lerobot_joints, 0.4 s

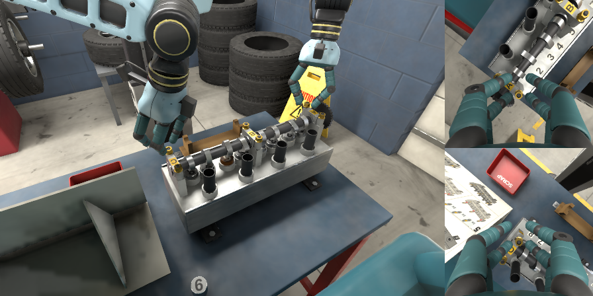R joints 99 27 -115 97 -77 84 116, 415 -127 203, -22 -19 -96, -64 77 0, 20, tips 19 -18 131, 19 18 131, -19 19 131, -19 -19 131. L joints 98 73 -114 122 -98 58 -91, 433 236 201, 20 -22 -96, -78 -62 -2, 20, tips 19 18 131, 19 -18 131, -19 -18 131, -19 19 131. Torso joints 804. Base. Camera 800 -191 509, -66 35 -66, 47 89 0
{"right_j1.pos": 99.3, "right_j2.pos": 27.3, "right_j3.pos": -114.5, "right_j4.pos": 97.5, "right_j5.pos": -76.6, "right_j6.pos": 84.0, "right_j7.pos": 115.8, "right_grip.pos": 18, "right_thumb_x.pos": 18.6, "right_thumb_y.pos": -17.9, "right_thumb_z.pos": 130.9, "right_index_x.pos": 18.6, "right_index_y.pos": 18.2, "right_index_z.pos": 131.2, "right_middle_x.pos": -18.6, "right_middle_y.pos": 18.8, "right_middle_z.pos": 131.4, "right_ring_x.pos": -18.6, "right_ring_y.pos": -18.6, "right_ring_z.pos": 130.8, "left_j1.pos": 97.7, "left_j2.pos": 72.8, "left_j3.pos": -113.7, "left_j4.pos": 122.4, "left_j5.pos": -97.6, "left_j6.pos": 57.7, "left_j7.pos": -91.5, "left_grip.pos": 18, "left_thumb_x.pos": 18.6, "left_thumb_y.pos": 18.0, "left_thumb_z.pos": 131.0, "left_index_x.pos": 18.6, "left_index_y.pos": -18.0, "left_index_z.pos": 130.9, "left_middle_x.pos": -18.6, "left_middle_y.pos": -18.2, "left_middle_z.pos": 130.9, "left_ring_x.pos": -18.6, "left_ring_y.pos": 18.6, "left_ring_z.pos": 131.0, "t1.pos": 803.9, "forward.pos": 0.0, "left.pos": 0.0, "turn_left.pos": 0.0}

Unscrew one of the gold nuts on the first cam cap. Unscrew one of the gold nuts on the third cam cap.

{"right_j1.pos": 98.7, "right_j2.pos": 31.2, "right_j3.pos": -115.7, "right_j4.pos": 96.8, "right_j5.pos": -69.3, "right_j6.pos": 76.4, "right_j7.pos": 148.9, "right_grip.pos": 18, "right_thumb_x.pos": 18.6, "right_thumb_y.pos": -18.7, "right_thumb_z.pos": 130.8, "right_index_x.pos": 18.6, "right_index_y.pos": 18.7, "right_index_z.pos": 130.9, "right_middle_x.pos": -18.6, "right_middle_y.pos": 18.7, "right_middle_z.pos": 131.5, "right_ring_x.pos": -18.6, "right_ring_y.pos": -18.6, "right_ring_z.pos": 130.8, "left_j1.pos": 97.8, "left_j2.pos": 68.1, "left_j3.pos": -114.7, "left_j4.pos": 113.2, "left_j5.pos": -80.3, "left_j6.pos": 61.5, "left_j7.pos": -142.9, "left_grip.pos": 18, "left_thumb_x.pos": 18.6, "left_thumb_y.pos": 18.1, "left_thumb_z.pos": 131.0, "left_index_x.pos": 18.6, "left_index_y.pos": -18.9, "left_index_z.pos": 131.1, "left_middle_x.pos": -18.6, "left_middle_y.pos": -17.5, "left_middle_z.pos": 131.0, "left_ring_x.pos": -18.6, "left_ring_y.pos": 18.7, "left_ring_z.pos": 130.9, "t1.pos": 802.8, "forward.pos": -0.1, "left.pos": 0.0, "turn_left.pos": 0.0}
